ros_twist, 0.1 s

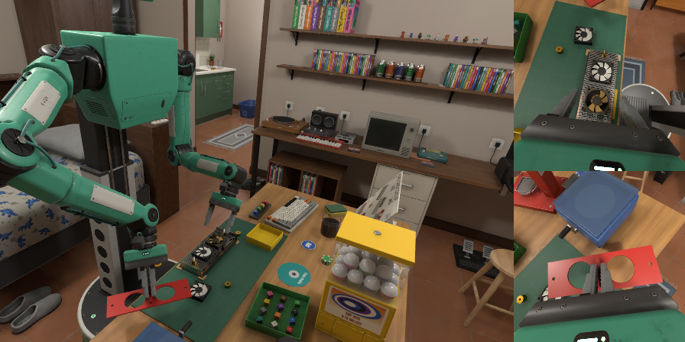R 471 -365 101, 43 -36 -83, -65 -76 0, 7. L 457 -12 106, 1 -58 -81, -100 0 -1, 80. Camera 963 -807 773, -38 83 -41, 89 45 8

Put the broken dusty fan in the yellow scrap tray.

right_twist: {linear: {x: 0.000, y: 0.000, z: 0.000}, angular: {x: 0.00, y: 0.00, z: 0.00}}
right_gripper: {position: 0.000}
left_twist: {linear: {x: -0.003, y: -0.001, z: -0.119}, angular: {x: 0.00, y: 0.00, z: 0.00}}
left_gripper: {position: 0.080}
